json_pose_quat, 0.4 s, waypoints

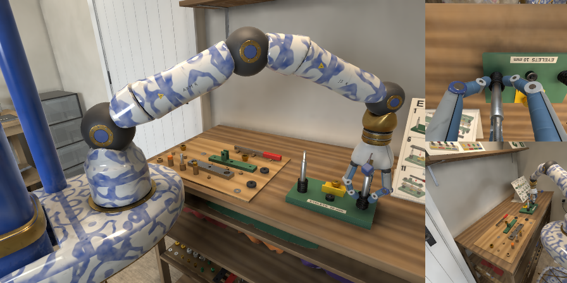R 543 -379 69, 1 1 -100, 30 95 1, 23, tips 0 -19 147, 18 10 147, -16 10 146. Base. Camera -104 -559 464, 59 72 -38, 76 -65 -6
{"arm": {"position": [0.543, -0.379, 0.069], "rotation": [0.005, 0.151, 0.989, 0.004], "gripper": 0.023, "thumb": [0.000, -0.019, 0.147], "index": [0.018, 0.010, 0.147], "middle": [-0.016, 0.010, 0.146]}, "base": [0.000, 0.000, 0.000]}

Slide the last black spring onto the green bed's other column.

{"arm": {"position": [0.543, -0.379, 0.064], "rotation": [0.002, 0.156, 0.988, 0.004], "gripper": 0.009, "thumb": [0.000, -0.018, 0.146], "index": [0.016, 0.009, 0.146], "middle": [-0.015, 0.009, 0.146]}, "base": [0.000, 0.000, -0.001]}
